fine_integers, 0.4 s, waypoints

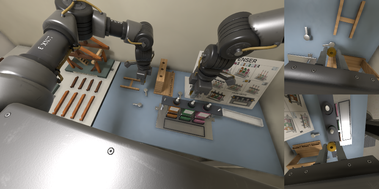R 459 -122 226, 0 0 -100, -99 -11 0, 25. L 537 142 126, 1 0 -100, 100 3 1, 26. Base. Camera 115 21 678, 50 15 -85, 29 -96 0
45939,-12179,22554,23337,-20995,12,2498,53725,14202,12619,21820,22562,121,2594,0,0,0

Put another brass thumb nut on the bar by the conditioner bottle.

46329,-23847,21374,27990,-14319,-32,31,47994,4706,16075,14483,27870,78,0,16,0,-7
